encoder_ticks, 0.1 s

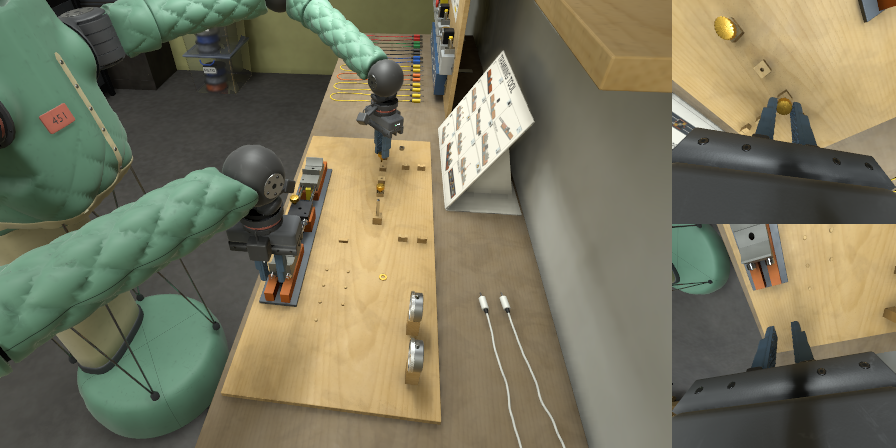R joints 97 60 -98 120 -89 86 -31, 668 -278 164, 0 0 -100, 100 1 0, 21. L joints 96 47 -107 97 92 -76 91, 823 270 80, 0 -1 -100, -66 75 -1, 20. Torso joints 684. Base. Camera 866 -743 720, -13 73 -67, 99 15 -3
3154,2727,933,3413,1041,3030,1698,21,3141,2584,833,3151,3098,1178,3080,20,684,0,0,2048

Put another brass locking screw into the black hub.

3156,2727,933,3412,1043,3032,1698,21,3155,2562,833,3199,3101,1170,3146,10,682,0,0,2048
